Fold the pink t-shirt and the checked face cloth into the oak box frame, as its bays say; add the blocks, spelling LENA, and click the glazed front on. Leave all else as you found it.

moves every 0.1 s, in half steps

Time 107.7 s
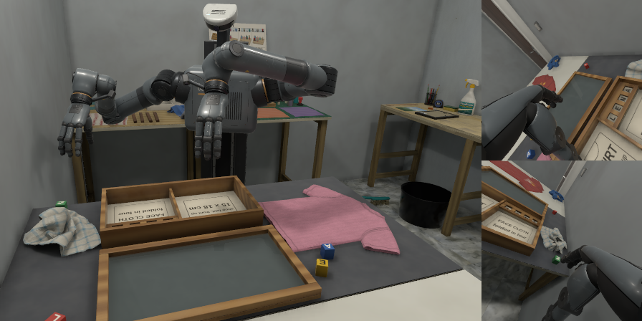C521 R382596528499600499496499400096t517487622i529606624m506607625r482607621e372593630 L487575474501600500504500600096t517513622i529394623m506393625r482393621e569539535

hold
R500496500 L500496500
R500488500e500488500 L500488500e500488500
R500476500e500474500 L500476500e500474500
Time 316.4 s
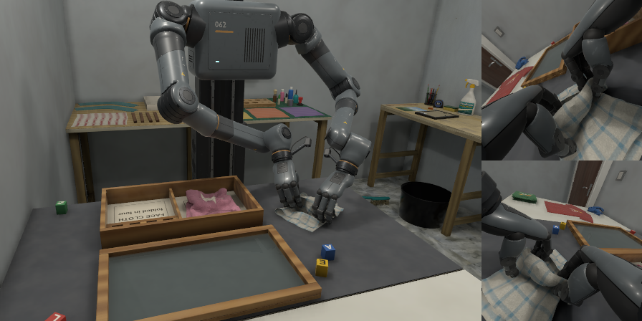C521 R555627500536593491476500403000t517534624i524551625m506551625r487548621e464553501 L573631493496600501566502575045t516491624i526431625m506429625r485430621e606554591

Lt500493500i500505500m500505500r500505500
Lt501493500i500505500m500505500r500505500
Lt501492500i500505500m500505500r500506500
Lt501492500i500505500m500505500r500506500
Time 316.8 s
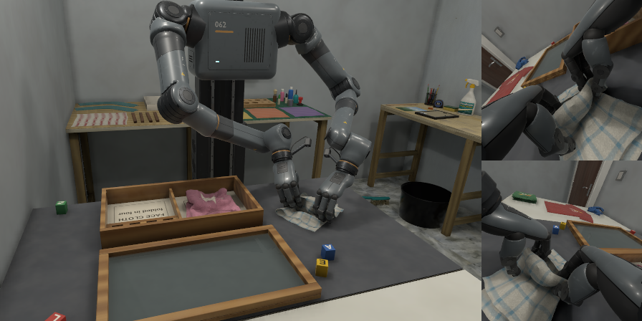C521 R555627500536593491476500403000t517534624i524551625m506551625r487548621e464553501 L573631492496600501566502575036t516488624i525437625m506435625r486436621e606554591

Lt500492500i499505500m500505500r501506500
Lt500492500i499505500m500505500r501506500
Lt500492500i499506500m500506500r501506500
Lt501492500i499506500m500506500r501506500
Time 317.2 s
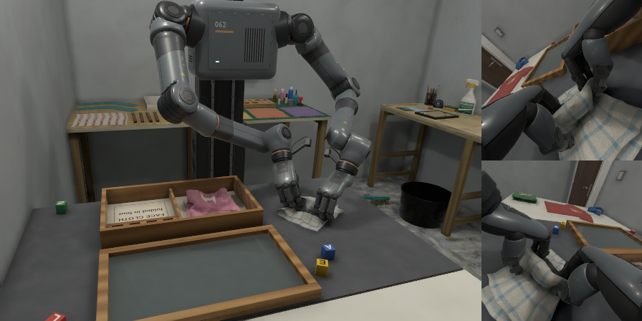C521 R555627500536593491476500403000t517534624i524551625m506551625r487548621e464553501 L573631492496600501566502575024t516482624i524443625m506441625r487444621e606554591

Lt501491500i499506500m500506500r501506500
Lt501491500i499506500m500506500r501506500
Lt500490500i499506499m500506500r500505499
Lt500490499m500506499
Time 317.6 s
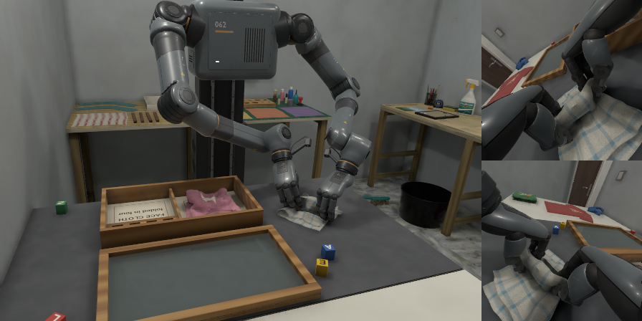C521 R555627500536593491476500403000t517534624i524551625m506551625r487548621e464553501 L573631492496600501566502575012t516476624i524448625m506447625r487450622e606554591

Lt500490499m500505499
Lt501490499
Lt501491498i500504499m500502499
Lt502481494i499510496m500505497
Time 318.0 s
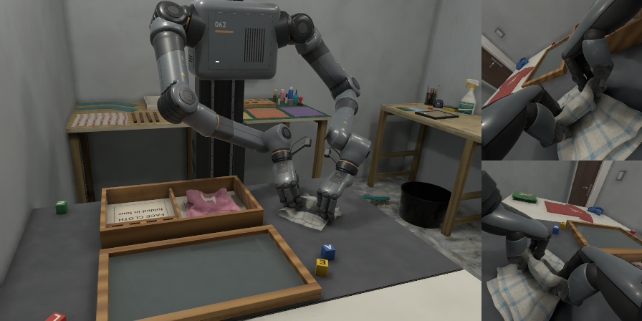C521 R555627500536593491476500403000t517534624i524551625m506551625r487548621e464553501 L573631492495600501566503575003t516470624i524451624m506450625r487452621e606554591

Lt503472490i499516493m500509496
Lt504470488i499517492m500509495
hold
Lm500509495
hold
Lt504470488
Lm500510495
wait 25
R500498500499500502500e496508507 L499500502
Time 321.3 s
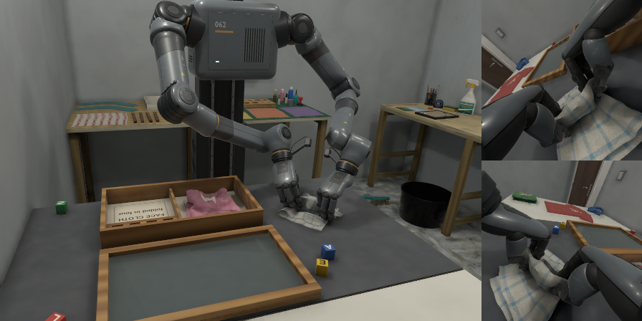C521 R555627500536593491476500403000t517534624i524551625m506551625r487548621e464553501 L573631492495600500566503575000t516468624i524452624m506451625r487452621e606554591

R500494500501500504500e493512511 L499494502503502503500
R502488499501500504500e496510509 L500484500505502503500
R502484499501500504500e498506506 L502472499507502506500
R500480500500500506500e499502502 L501466498507502506500
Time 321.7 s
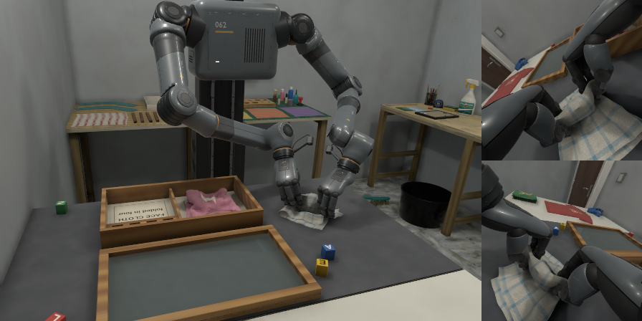C521 R555625500533594492476500403000t517534624i524551625m506551625r487548621e463555502 L573628492492600504566502575000t516468624i524453624m506451625r487452621e607552590

R500476500502500507500e503496497 L501462496507502506500
R501470498502500507500 L501460496507502506500
R501466498 L501462498507500506500
R501462498501500504500 L501464498507500506500
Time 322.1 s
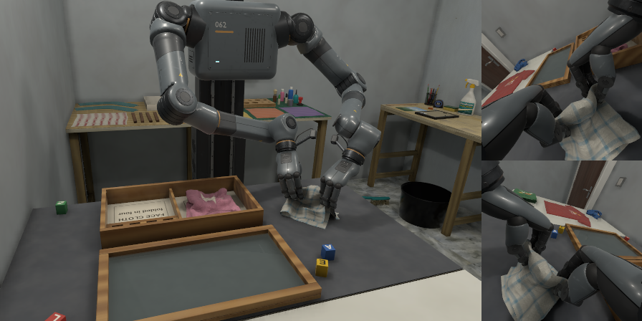C521 R555618500529595493476500403000t517534624i524551625m506551625r487548621e463554501 L573620492488599509567501574000t516468624i524453624m506451625r487452621e610550588

R499462498501500504500 L499462498507500506500
R499464498501500504500 L501462496507500504500
R499462496501500504500e504488486 L501462498505500503500
R499464498501498504500e504486486 L499462498503500505500
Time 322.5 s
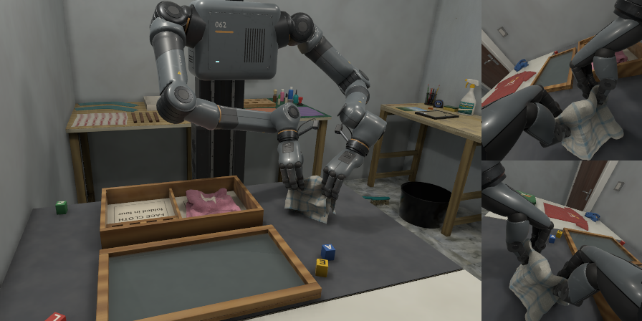C521 R555610500526596494476501403000t517534624i524551625m506551625r487548621e464552499 L573611491485598513567500574000t516468624i524453624m506451625r487452621e612547587

R501464498e503488488 L499462496503498505500
R501466498501498502500 L501464496503498503500
R499468498501498504500 L499470498503500503500
R499474498 L499478498
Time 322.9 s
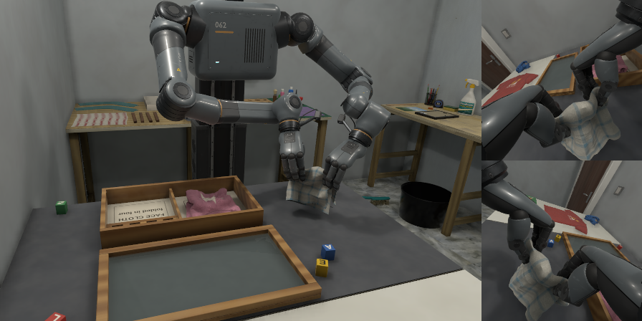C521 R554603499524597495478500403000t517534624i524551625m506551625r487548621e464550497 L573604491483597515566500575000t516468624i524453624m506451625r487452621e614545586

R501484498 L501484498501498502500
R501492498 L500490500
hold
hold
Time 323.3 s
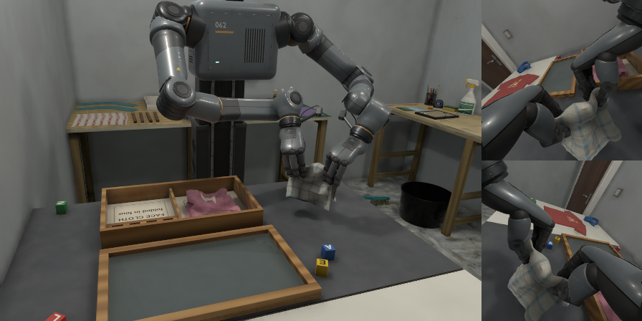C521 R554600499523597495478500403000t517534624i524551625m506551625r487548621e464550497 L573602491481597516565500576000t516468624i524453624m506451625r487452621e614544586

hold
hold
R496492499500498500500 L498492499502498499500e505490497
R494484498502496501500 L496484499502494499500
R488478497502492499500 L494476498502490499500
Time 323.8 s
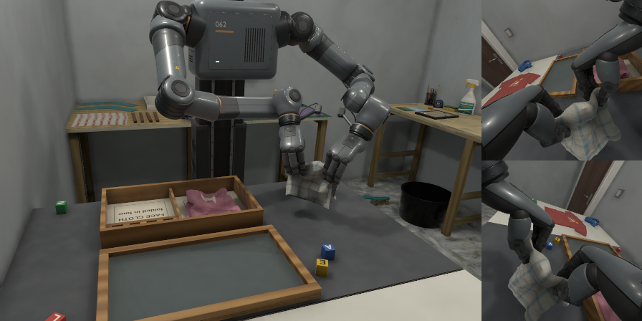C521 R554598499523597496480501402000t517534624i524551625m506551625r487548621e463549496 L573600490482597516563499578000t516468624i524453624m506451625r487452621e615543586

R485474496505490497500 L490472499502486499500
R479472494505488497500 L485472500504484499500
R475474493504484499500 L483474502506482500500
R473476493506482500500 L479478503507480498500
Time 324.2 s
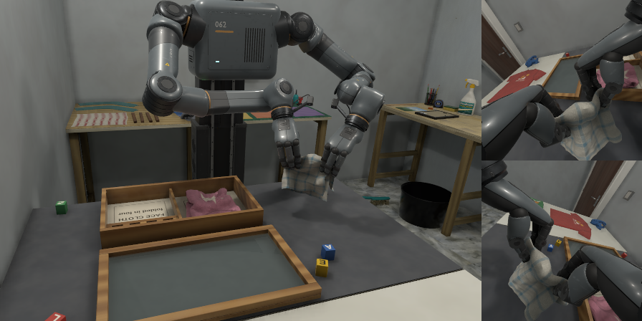C521 R550593498525597501488504401000t517534624i524551625m506551625r487548621e455546492 L570594490481597517554496584000t516468624i524453624m506451625r487452621e616542588

R469480492507480498500e448474478 L474480505507480498500
R467486491507480498500 L473484507506482500500
R467488491507482498500 L473488507506482500500
R472492495504488499500 L478492507504486499500
